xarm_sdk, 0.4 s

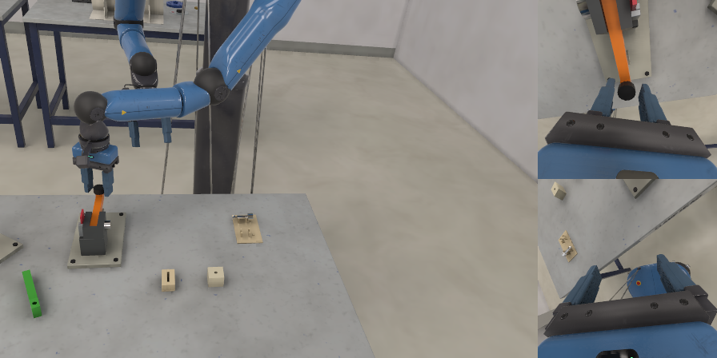R 251 -114 136, 49 29 -82, -2 -94 -35, 94. L 487 -161 112, 0 0 -100, -1 -100 0, 42. Base. Camera 1389 339 827, -84 -7 -54, -16 98 13
right.set_servo_cartesian([250.6, -113.8, 135.6, -156.8, -27.0, -12.5])
right.set_gripper_position(850)
left.set_servo_cartesian([486.9, -161.5, 111.6, 179.9, 0.0, -0.6])
left.set_gripper_position(377)
base.move(0.0, 0.0, 0.0)

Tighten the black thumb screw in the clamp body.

right.set_servo_cartesian([250.7, -113.8, 135.6, -156.8, -27.0, -12.5])
left.set_servo_cartesian([487.4, -162.0, 114.1, 179.8, -0.1, -0.7])
left.set_gripper_position(376)
base.move(0.0, 0.1, 0.0)
